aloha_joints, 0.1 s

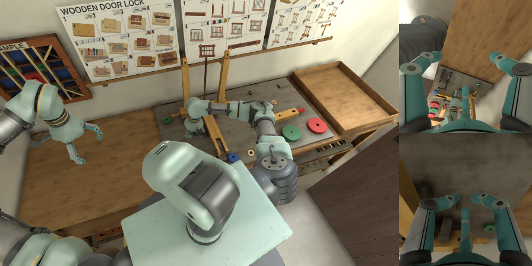R joints 60 39 -78 93 91 -94 28, 523 -223 874, 10 1 -99, 60 80 7, 27, tips 0 -22 147, 18 11 147, -19 11 147. L joints 104 45 -90 106 -119 119 66, 473 228 1169, 0 0 -100, 71 70 0, 100, tips 0 58 147, 50 -29 147, -50 -29 147. Torso joints 476. Base. Camera -26 47 1780, 49 -28 -83, -47 -88 2
[1.813, 0.790, -1.570, 1.852, -2.070, 2.085, 1.147, 0.70, 0.000, 0.058, 0.147, 0.050, -0.029, 0.147, -0.050, -0.029, 0.147, 1.046, 0.687, -1.366, 1.616, 1.580, -1.648, 0.496, 0.19, 0.000, -0.022, 0.147, 0.018, 0.011, 0.147, -0.019, 0.011, 0.147, 0.476, 0.000, 0.000, 0.000]

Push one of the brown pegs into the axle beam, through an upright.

[1.813, 0.790, -1.570, 1.852, -2.070, 2.085, 1.147, 0.71, 0.000, 0.059, 0.147, 0.050, -0.029, 0.147, -0.051, -0.029, 0.147, 1.054, 0.684, -1.364, 1.586, 1.602, -1.650, 0.689, 0.20, 0.000, -0.022, 0.147, 0.019, 0.011, 0.147, -0.019, 0.011, 0.147, 0.476, 0.000, 0.000, 0.000]
